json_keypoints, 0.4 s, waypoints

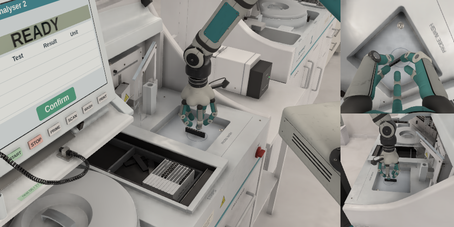R 536 278 62, 9 -9 -99, -69 71 -13, 36, tips 0 -26 146, 25 -8 146, 15 21 146, -15 21 147, -24 -8 147. Camera -553 695 792, 82 -24 -52, -26 -96 4
{"arm": {"points": [524.4, 289.4, 180.6, 554.7, 258.1, 65.3, 516.4, 297.9, 57.9], "thumb": [0.0, -25.8, 146.2], "index": [24.5, -8.1, 146.4], "middle": [15.2, 21.2, 146.4], "ring": [-15.0, 21.0, 146.6], "little": [-24.4, -8.1, 146.5]}}

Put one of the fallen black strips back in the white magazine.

{"arm": {"points": [538.6, 294.3, 181.3, 551.9, 265.4, 63.4, 535.6, 307.3, 59.9], "thumb": [0.0, -20.6, 144.2], "index": [16.5, -5.7, 143.2], "middle": [10.6, 14.7, 143.1], "ring": [-10.4, 14.0, 143.4], "little": [-16.3, -5.7, 143.2]}}
